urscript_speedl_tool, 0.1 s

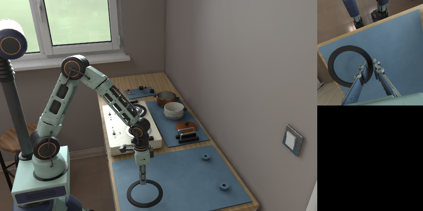R -76 932 969, 0 100 0, -18 0 98, 17. Base. Camera 1009, 0 49 87, 100 0 0

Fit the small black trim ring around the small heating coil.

speedl(in_tool([-0.002, 0.216, -0.055, -0.01, -0.05, -0.50]), a=5)
rq_move(239)
set_base([0.000, 0.000, 0.00])
